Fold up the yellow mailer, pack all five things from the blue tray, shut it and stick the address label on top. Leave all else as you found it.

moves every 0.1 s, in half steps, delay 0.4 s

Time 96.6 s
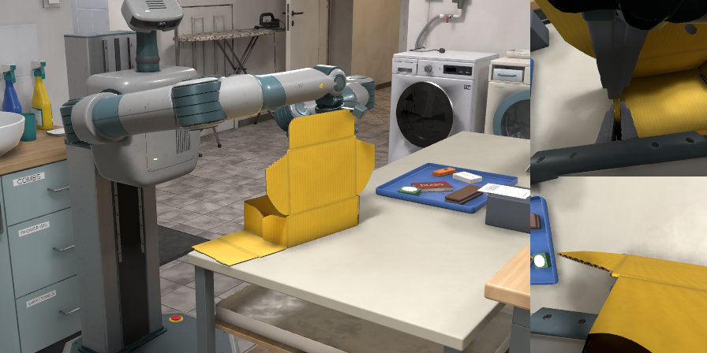C516 R546621654513599509424515437000e469559600 L544637656537582456423501436009e570579754

R494528502510500494500
R496506500518498482500e459524452
R496500498524498474500
R494500498524500472500
R494498498524500474500
R492500496522500476500
R494506498
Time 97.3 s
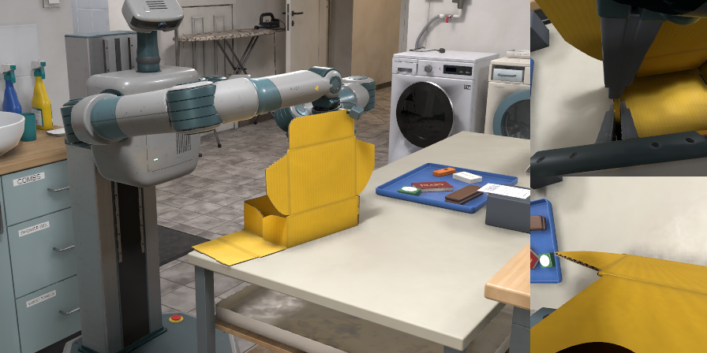C516 R546621654518597514425523438000e466560597 L544637656537582456423501436009e570579753

R496512500508500490500
R500518502
R500524502
R500530502
R502536502
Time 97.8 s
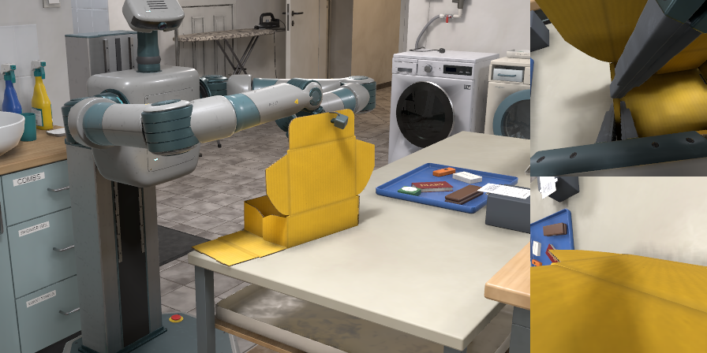C516 R545621654534590528431544443000e455567585 L544637656537582456423501436009e570579753

hold
R502538502
hold
hold
R490510498494498508540 L494506498
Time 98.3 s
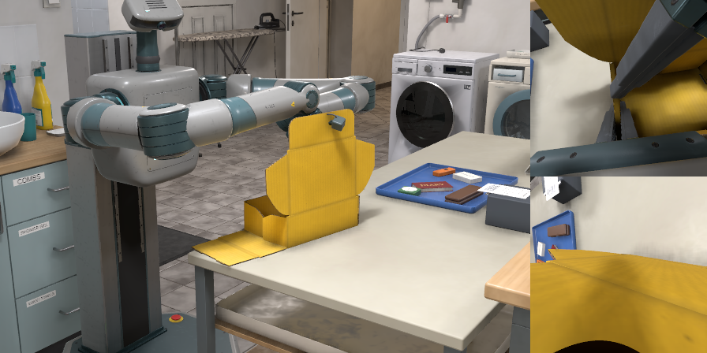C516 R546621654536588529432547444000e453569584 L544637656537582456423501436009e570579754

R474486490488498514540 L494496498
R444466473482500522540e496442508 L494494498
R418442457478500524536e476420500
R395444441476494526500 L498494506500496498500
R391462429474488528500 L504494514500490498500
R401480415474482528500 L514496520500484498500
